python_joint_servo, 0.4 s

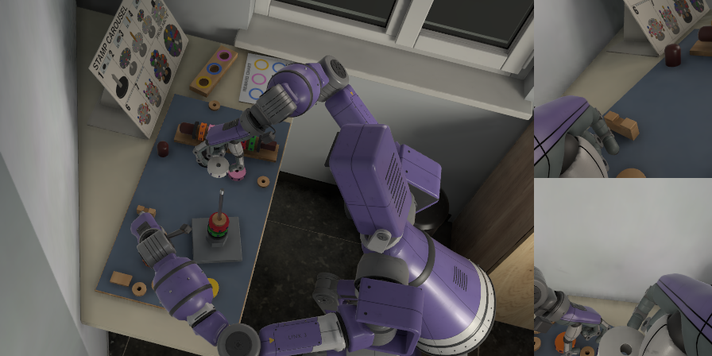R joints 150 40 -72 103 89 -85 71, 534 -50 290, -1 34 -94, 100 5 0, 31, tips 15 15 110, 16 78 110, 6 45 63, -11 43 55. L joints 118 29 -74 70 93 -59 8, 661 30 33, -19 -28 -94, -82 58 0, 27, tips 16 -18 107, 16 -75 108, 6 -44 74, -10 -40 66. Torso joints 244. Base. Camera 390 740 1539, 2 -54 -84, -97 -21 12
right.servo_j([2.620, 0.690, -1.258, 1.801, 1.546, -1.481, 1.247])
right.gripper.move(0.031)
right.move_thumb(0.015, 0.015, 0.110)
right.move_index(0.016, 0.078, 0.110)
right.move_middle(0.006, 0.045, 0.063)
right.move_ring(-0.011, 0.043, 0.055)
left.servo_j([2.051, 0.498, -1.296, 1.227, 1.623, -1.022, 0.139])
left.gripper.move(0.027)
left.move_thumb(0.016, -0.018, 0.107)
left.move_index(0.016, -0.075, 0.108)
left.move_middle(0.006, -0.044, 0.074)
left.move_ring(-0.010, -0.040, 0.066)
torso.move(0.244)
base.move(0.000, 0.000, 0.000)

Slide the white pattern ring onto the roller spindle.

right.servo_j([2.646, 0.579, -1.250, 1.832, 1.531, -1.506, 1.383])
right.gripper.move(0.016)
right.move_thumb(0.015, 0.023, 0.109)
right.move_index(0.017, 0.071, 0.109)
right.move_middle(0.006, 0.044, 0.063)
right.move_ring(-0.010, 0.042, 0.056)
left.servo_j([2.050, 0.498, -1.296, 1.228, 1.623, -1.021, 0.139])
left.move_ring(-0.010, -0.040, 0.065)
